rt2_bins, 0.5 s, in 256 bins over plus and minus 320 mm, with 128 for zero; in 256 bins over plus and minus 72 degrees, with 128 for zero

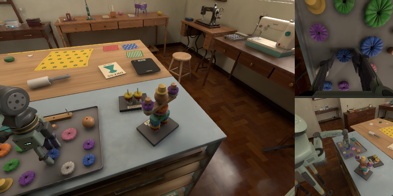R 616 138 875, 0 0 -100, 98 -18 0, 50. Base. Camera 231 -41 1337, 67 -37 -64, -48 -88 0

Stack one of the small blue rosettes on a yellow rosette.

0 128 128 128 128 128 128 197 128 128 128
